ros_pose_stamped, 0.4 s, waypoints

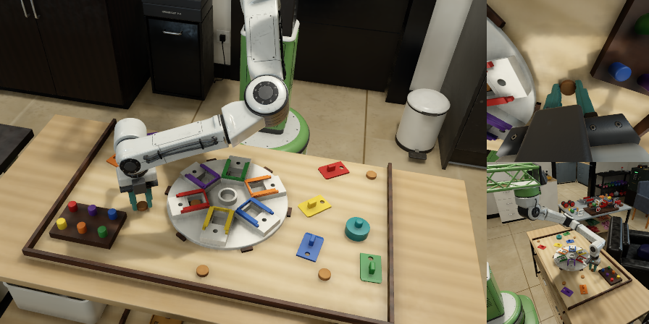R 721 -200 36, 0 0 -100, 50 -87 0, 29. Base. Camera 1524 223 986, -73 -14 -67, -21 98 3
pose: {position: {x: 0.7210, y: -0.1999, z: 0.0358}, orientation: {x: -0.966, y: -0.257, z: 0.000, w: 0.001}}
gripper: {position: 0.0286}
base: {forward: 0.0000, left: 0.0000, turn_left: 0.000}

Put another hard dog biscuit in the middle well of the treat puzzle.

pose: {position: {x: 0.7046, y: -0.1548, z: 0.0912}, orientation: {x: -0.966, y: -0.258, z: 0.000, w: 0.000}}
gripper: {position: 0.0236}
base: {forward: 0.0004, left: -0.0003, turn_left: 0.000}
